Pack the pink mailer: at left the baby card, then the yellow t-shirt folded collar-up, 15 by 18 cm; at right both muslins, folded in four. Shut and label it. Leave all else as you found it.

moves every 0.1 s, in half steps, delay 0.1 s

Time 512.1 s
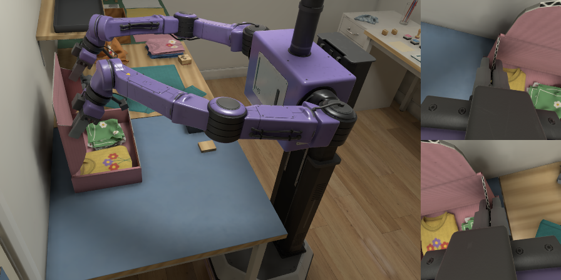C539 R391665524444582487476500597007e486633584 L415664447446582480465500594007e519622419

R524504505496500511500 L524506505496500511500e512502459
R526506507497500513500 L526506507496500511500e511502463
R526506509497500513500 L528508509496498511500e510502467
R526508509496500511500 L528510509496500511500
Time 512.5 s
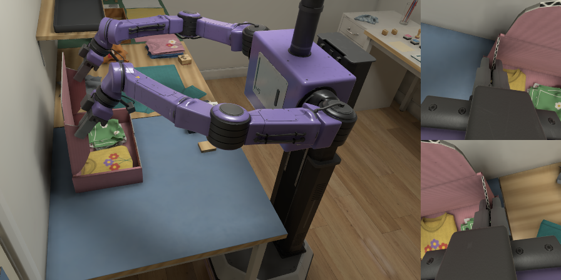C539 R396666525438577485476500597007e490635590 L419665448440577478465500594007e521622412

R528508509498500511500 L528510509496500511500
R530510508498500511500 L530512508496500511500
R532512508496500511500 L531514510496500511500
R535514509497500513500 L535516511496500511500
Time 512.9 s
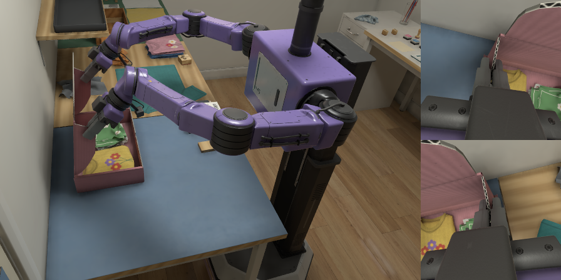C539 R401667526432571484476500597007e495635597 L424667450434571476465500594007e523621407

R537516511497500513500 L537518513495500513500
R533516512497500513500 L535518511496500511500
R528514509498500509500 L526514509496500509500
R517508505499500504500 L515510505e503506493
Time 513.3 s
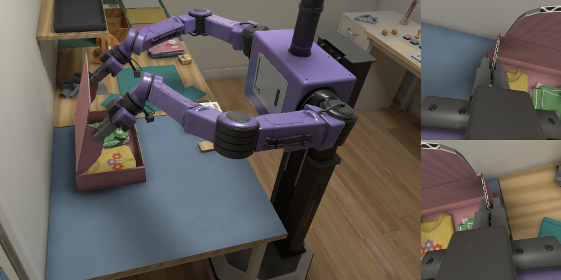C539 R407670528426565482477500597007e501636603 L430669451429565474465500594007e524620403

Le500508498
L502504502500500500500
R500502498
hold
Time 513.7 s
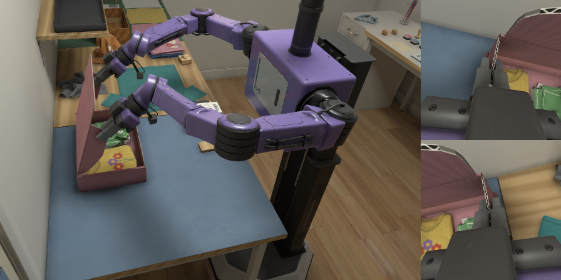C539 R408670529425564482477500597007e501636604 L431670452428564473465500594007e524621403

hold
R504506501500500502500 L505506503500500502500
R513510503499500506500 L513512505499500506500
R524516507498500511500 L522518508496500509500
R530520508497500513500 L529522510495500513500
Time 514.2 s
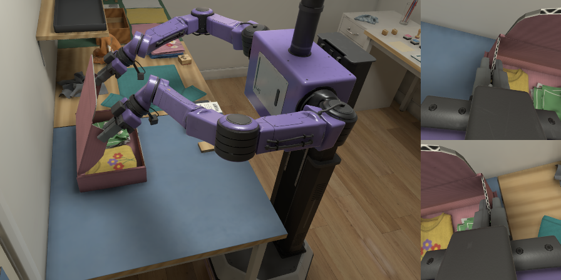C539 R409671529424562482477500597007e503636606 L433671452426562473465499594007e525621402

R532522508497500513500 L531522510495500513500
R530522506497500513500 L529522510495500513500
R528522507496498511500 L526522509494500511500
R526522507498498511500 L524524509494500511500
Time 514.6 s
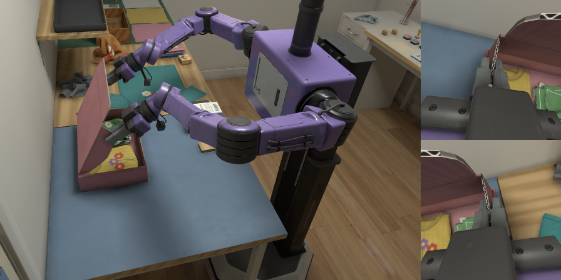C539 R414675530418554481477500597007e508636609 L438674454421554471465499594007e525623401

R524522507498500511500 L524524509496500509500
R522522508498500511500 L522524510496500509500e498520500
R522524506496500511500 L522524510496500511500
R522524506498500513500 L520526508496500511500
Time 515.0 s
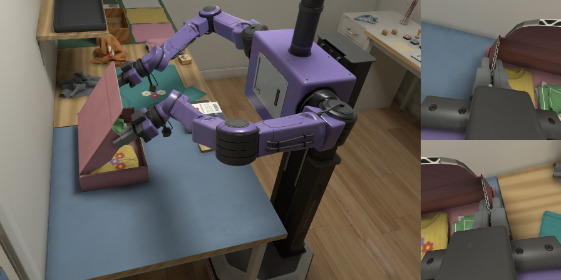C539 R419678532415548479477500597007e512637612 L442678455418548469465499594007e525626401

R519522504498500511500 L518522509496500509500
R515518503500498508500 L514518507495500507500
R508510500499498504500 L507510505
hold
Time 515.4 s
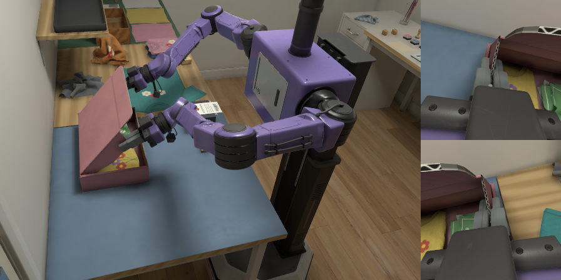C539 R422682533412542479476500597007e514637613 L445682456415542468464499593007e524628402

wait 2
L500500502
hold
L502500500500502500510
L502498500
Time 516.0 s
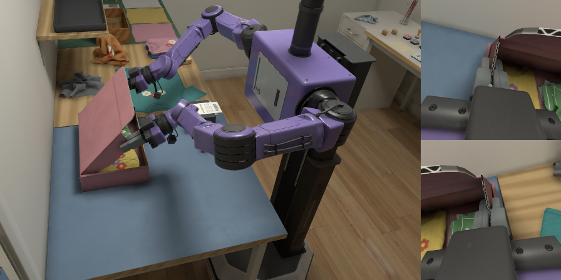C539 R422682533412542478476501597007e514637613 L445682456415542468464499593008e524628402

L504496497500500500508
hold
L510494500500500500503
R500500500 L521490504
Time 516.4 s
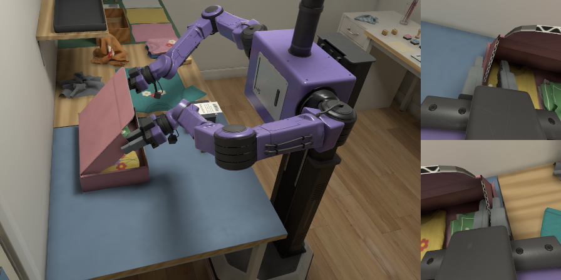C539 R422682533412542478476500597007e514637613 L446682456415542468465499594028e524628401

L535484509
L546480513
L546480513498502498503
L538484506498504498500e507496486
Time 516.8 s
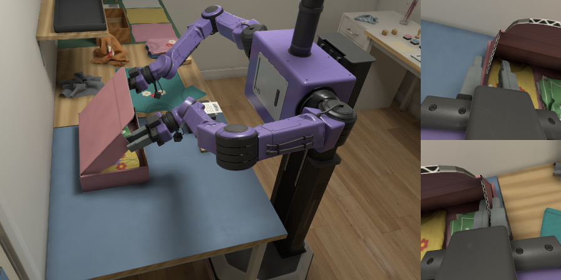C539 R422682533412542478476500597007e514637613 L452679457415542469465499594031e525626400

L527490494499512496500
L523494481499520494500
L521496471498530492500
L522498467498538490500
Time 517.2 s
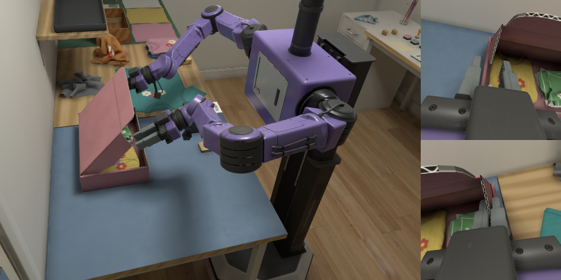C539 R422682533412542478476500597007e514637613 L458677456413544476474501596031e530623393

L521498465498542490504
L520498467498544490500
L515496474496542493500
L511494482496538493500
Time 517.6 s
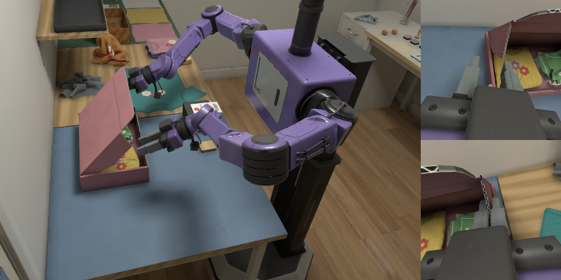C539 R422682533412542478476500597007e514637613 L461676450413548498499503600035e543617379

L507494486497536495500
L504494489495536495500
L504494489495536495503
L502494489495536495500
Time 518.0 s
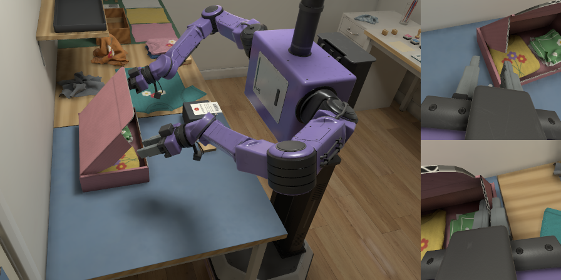C539 R422682533412542478476500597007e514637613 L463675448416552516522506597035e552614373

L500494490495534495504
L498494492495534497500
L499494494495534497500
L499492494493536497500
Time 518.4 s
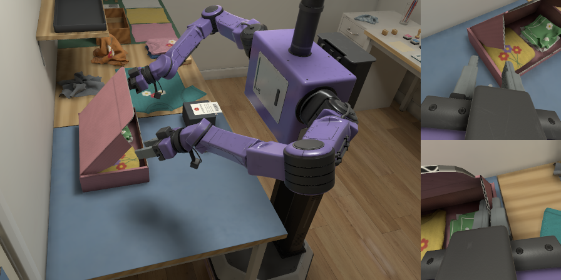C539 R422682533412542478476500597007e514637613 L463674446422554532542508590039e558609372

L497492495495528497500
L497494496498516498500
hold
hold
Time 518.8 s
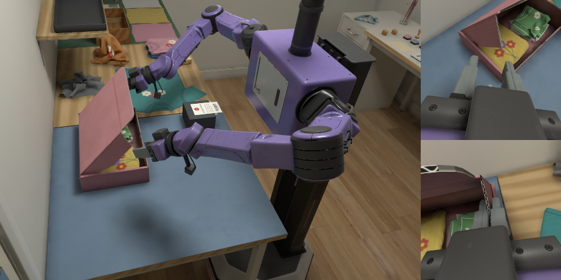C539 R422682533412542478476500597007e514637613 L463673445428556542556510582039e558603374

hold
L500498500498512498500
L498496500496524499500
L496492499494532499500
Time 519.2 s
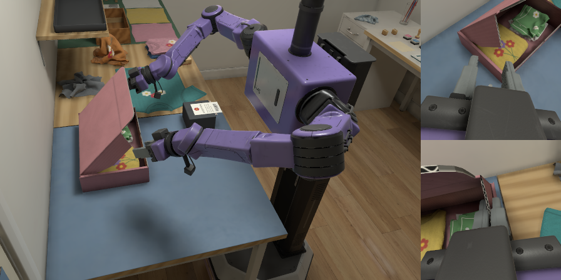C539 R422682533412542478476500597007e514637613 L463673445430557544559510580039e558599376

L496492501494532501500
L496492501493534504500
L496492503495536505500e480464543
L495492503496538509500e477474539
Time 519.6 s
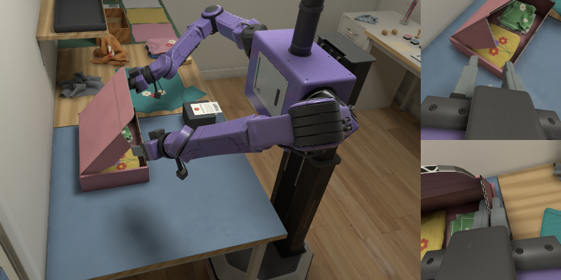C539 R422682533412542478476500597007e514637613 L462672445440558555574514566039e555591383

L495490505498538513500e478484531
L495490505499538515500e476496521
L495490505501538516500e475502517
L495490505502536518500e476508513
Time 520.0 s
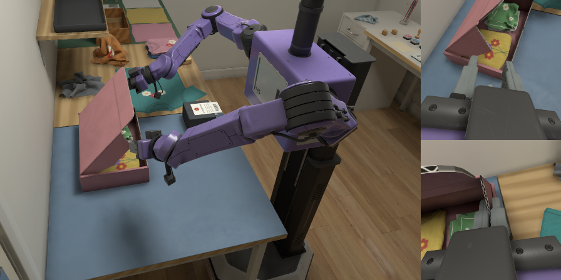C539 R422682533412542478476500597007e514637613 L461670446450554568586521546039e551589388

L495490505502534518500e476512511
L493488506504530520500e477514509
L493488506506528519500e479514506
L493488506506522521500e481514506
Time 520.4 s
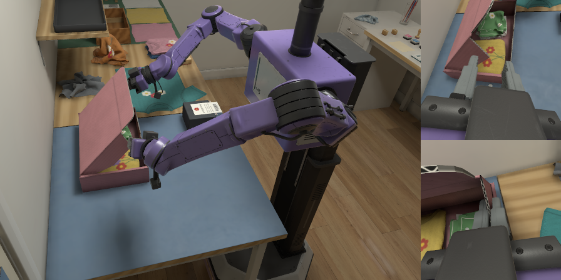C539 R422682533412542478476500597007e514637613 L460668447460548578591531528039e547591390

L493488506509518523500e484516501
L491486508511514524500
L489486508515512525500e491530486
L490484510518512529500e489536484
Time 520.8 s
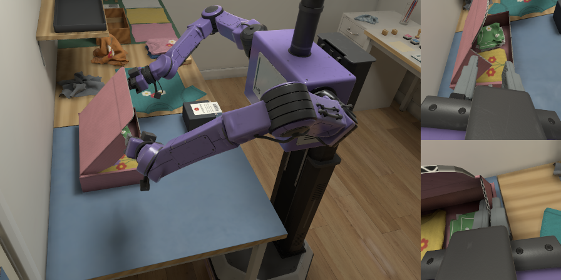C539 R422682533412542478476500597007e514637613 L458666448463538585588542520039e544595389

L488482513521512534500
L489480517524514536500
L491480516524514536500
L493484514523514532500
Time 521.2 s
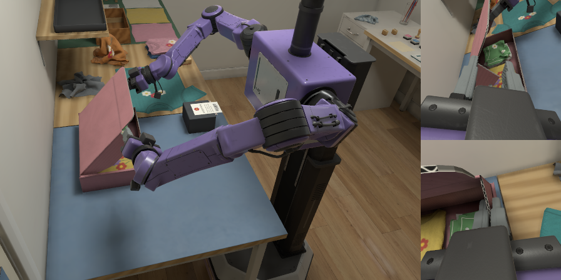C539 R422682533412542478476500597007e514637613 L457662451464519592580557519039e542604386

L494486511521512531500
L496490509517510523500
L497492507511506516500
hold
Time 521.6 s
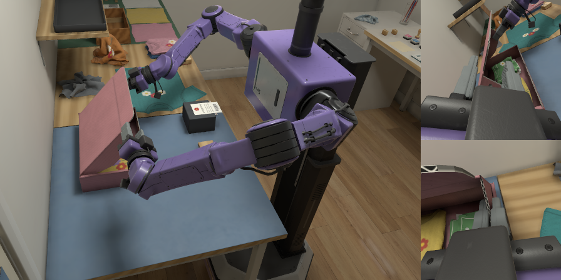C539 R422682533412542478476500597007e514637613 L456660453470502595571568521039e539611385

L498498502503502504500
hold
hold
hold
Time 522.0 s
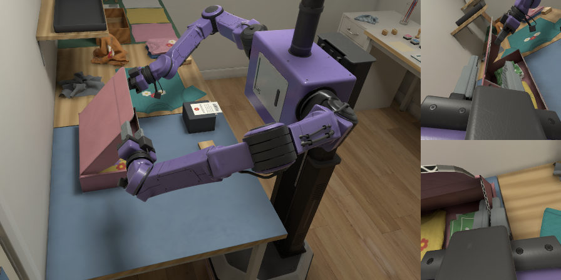C539 R422682533412542478476500597007e514637613 L455659453471499596569569522039e539612385

L496498509500500498500
L491496516500500498497
L487492527501500496500
L484492532501500496497
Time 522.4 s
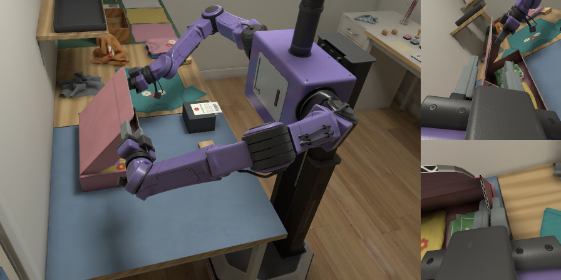C539 R422682533412542478476500597007e514637613 L454659455471499596570568522036e538612386

L485494536
L485498536500500498497
L487500535
L488500533500498500497
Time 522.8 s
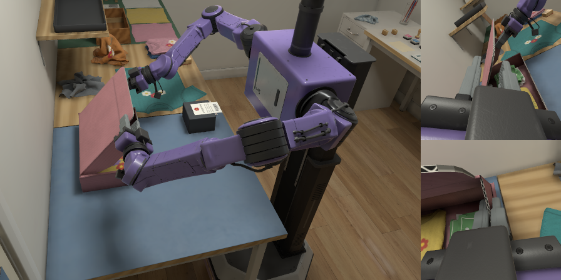C539 R422682533412542478476500597007e514637613 L452658461471500596571567522030e535612390

L491500528
L494500522500500500497
hold
L497500505500500500497
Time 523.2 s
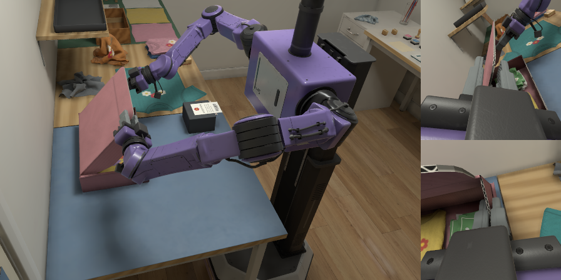C539 R422682533412542478476500597007e514637613 L450658466471500596571567522024e533612392

hold
L500500500500500500497
hold
L500500500500500500496
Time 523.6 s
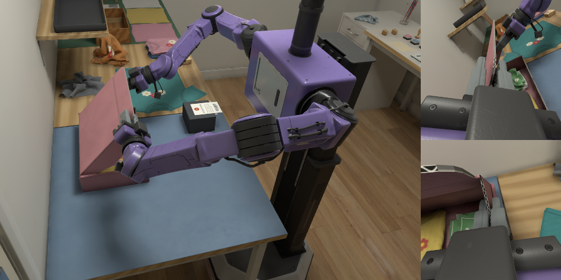C539 R422682533412542478476500597007e514637613 L450658466471500596571567522018e533612392

hold
L500502500500500500496
hold
L500500498500500500497
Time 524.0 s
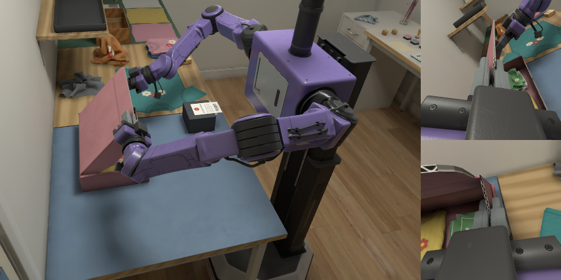C539 R422682533412542478476500597007e514637613 L450658466471500596571567522010e533612392

hold
hold
hold
L500500500500500500497
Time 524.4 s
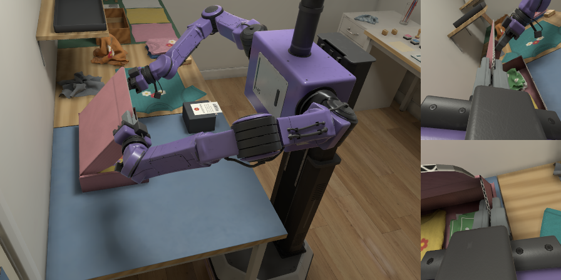C539 R422682533412542478476500597007e514637613 L450658466471500596571567522007e533612392

hold
hold
R500502500500502500505
hold
R500500502500500500510
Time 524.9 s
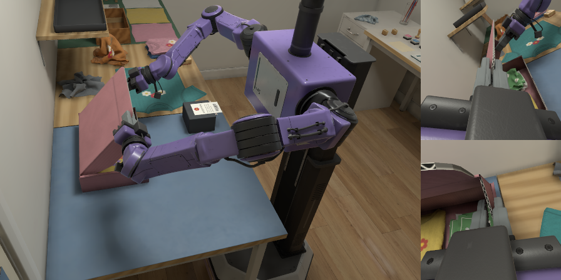C539 R422682533412542479477500597012e514637613 L450658466471499596571567522007e533612392

R503498504
R506494507500500500506
R512492508
R527486511501500496500
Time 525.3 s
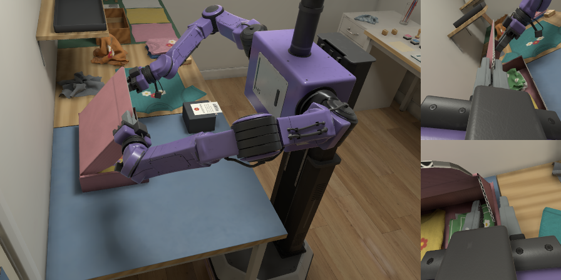C539 R423682534412542479476500597028e515636614 L450658466471500596571567522007e533612392

R546478517502498491500
R559468521503498485506
R559460519504496481500
R551454512507494476504
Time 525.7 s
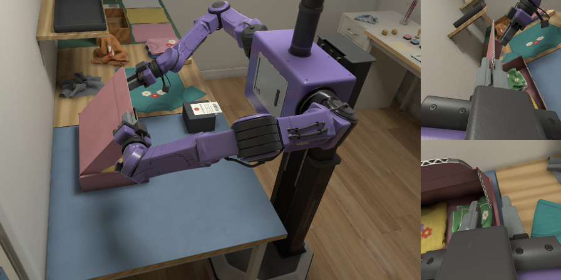C539 R432677537415549478475500597034e523632618 L450658466471500596571567522007e533612392

R544448507509492472500
R535442501509492472505
R525438495509494472500
R514434489507494474507
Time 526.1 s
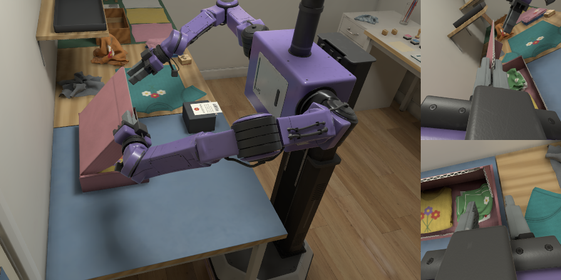C539 R439667538426563478471500596043e527629619 L450658466471500596571567522007e533612392

R507428484507496474500
R504424479507496476507
R501428473508496478500
R498442470508496480506e429506463
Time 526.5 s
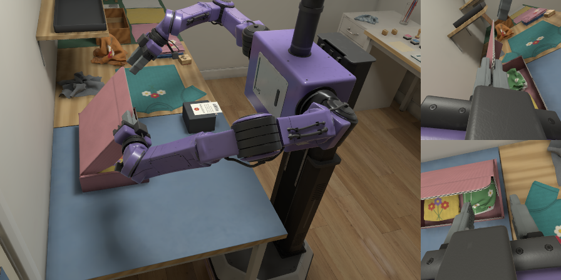C539 R440654534437574479469500595057e518629616 L450658466471500596571567522007e533612392

R494460469506498480500e430506459
R485476466507500482507e430508455 L504504501498500502500
R474486462505500485500e432506449 L509510502497500507500e504508489
R462494455505500485506e429506443 L515516505498500509500
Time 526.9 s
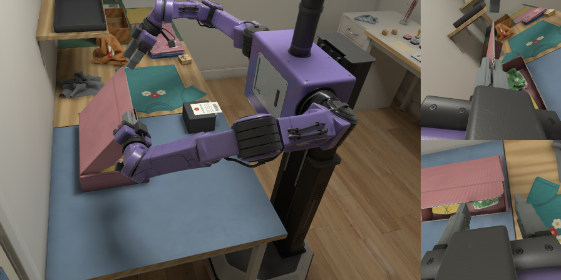C539 R438648529446582482468500595070e506630608 L451659467471500596570568521007e533612391

R453496450505500487500e429504435 L517522505496500511500
R446498448503500487504e433502430 L520524506497500513500
R443498448504500489500e441500430 L522526506497500515500
R445500452502500491500e448496433 L520526506497500513500
